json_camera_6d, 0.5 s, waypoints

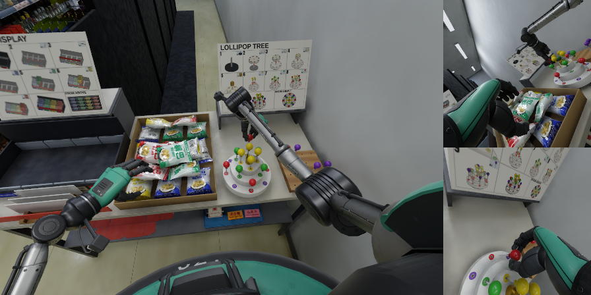R 111 -44 720, 0 76 65, 71 -45 54, 19, tips 15 30 124, 23 63 125, 7 65 125, -10 42 56, -22 41 51. L -238 103 547, 26 14 96, -40 92 -2, 64, tips 15 -7 124, 21 -86 125, 4 -86 125, -12 -87 121, -27 -89 109. Base. Camera 676, 0 -63 -77
{"right": {"position": [0.111, -0.044, 0.720], "rotation": [-0.704, -0.460, 0.542, 0.710, -0.455, 0.538], "gripper": 0.019, "thumb": [0.015, 0.030, 0.124], "index": [0.023, 0.063, 0.125], "middle": [0.007, 0.065, 0.125], "ring": [-0.010, 0.042, 0.056], "little": [-0.022, 0.041, 0.051]}, "left": {"position": [-0.238, 0.103, 0.547], "rotation": [0.878, 0.377, -0.295, -0.401, 0.916, -0.021], "gripper": 0.064, "thumb": [0.015, -0.007, 0.124], "index": [0.021, -0.086, 0.125], "middle": [0.004, -0.086, 0.125], "ring": [-0.012, -0.087, 0.121], "little": [-0.027, -0.089, 0.109]}, "base": [0.000, 0.000, 0.000]}

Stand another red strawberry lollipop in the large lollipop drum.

{"right": {"position": [0.095, -0.044, 0.721], "rotation": [-0.695, -0.466, 0.547, 0.719, -0.446, 0.534], "gripper": 0.004, "thumb": [0.016, 0.042, 0.120], "index": [0.023, 0.057, 0.123], "middle": [0.006, 0.058, 0.122], "ring": [-0.010, 0.042, 0.056], "little": [-0.021, 0.041, 0.052]}, "left": {"position": [-0.238, 0.103, 0.547], "rotation": [0.878, 0.377, -0.295, -0.401, 0.916, -0.021], "gripper": 0.063, "thumb": [0.016, -0.008, 0.124], "index": [0.021, -0.087, 0.125], "middle": [0.003, -0.086, 0.125], "ring": [-0.012, -0.087, 0.121], "little": [-0.027, -0.089, 0.109]}, "base": [0.000, 0.000, 0.000]}
